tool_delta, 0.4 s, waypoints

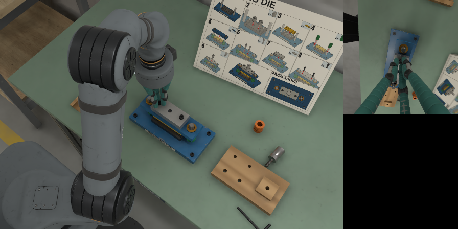R -72 844 509, 0 100 0, -32 0 95, 12. Camera 970, -4 88 48, 100 4 0

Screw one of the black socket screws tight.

R500500501500500609488
